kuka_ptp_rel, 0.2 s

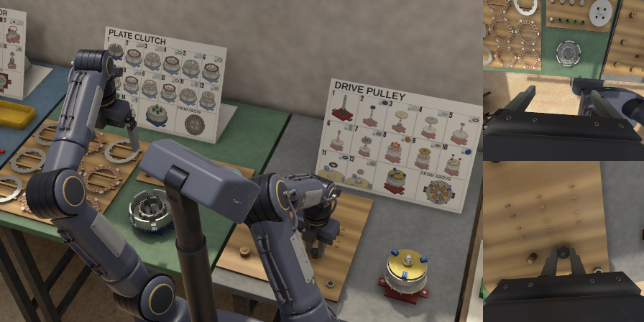R joints -66 50 -63 111 32 51 0, 406 -92 38, 0 1 -100, -18 -98 0, 23. L joints -15 -5 -21 75 -23 107 -13, 323 392 356, 0 0 -100, 0 -100 0, 110. Torso joints 476. Base. Camera -654 -397 1432, 65 30 -70, 37 -93 -6

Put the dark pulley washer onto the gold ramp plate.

R: PTP_REL {A1 -0.43, A2 -0.33, A3 -0.46, A4 -0.22, A5 -0.40, A6 0.62, A7 0.31}
R: GRIP(0.4)
